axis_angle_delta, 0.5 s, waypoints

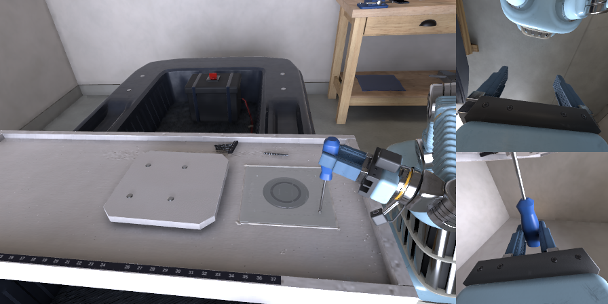R 447 -642 945, -39 -90 17, 92 -40 0, 29. L 311 -31 961, 0 0 -100, 0 100 0, 94. Camera 925 -758 1298, -80 -14 -59, -13 99 -7

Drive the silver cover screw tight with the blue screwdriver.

right position: 0.0 0.0 -0.4; rotation: 0.86 0.52 0.00 0.9; gripper: 0.0
left position: 0.0 0.0 0.0
